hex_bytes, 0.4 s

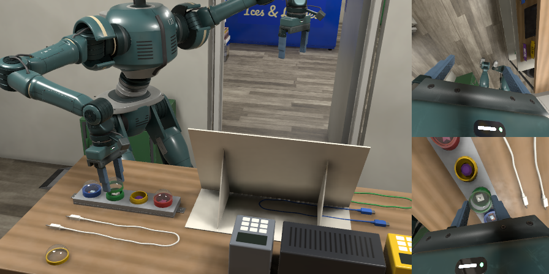R -251 650 1055, 12 99 -7, -47 -1 -89, 49. L 302 397 1505, 0 100 0, -73 0 -69, 110. Base. Camera 1492, 0 43 90, 100 -1 0

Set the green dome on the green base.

49562F62C800800800926800800800800800800000800800800
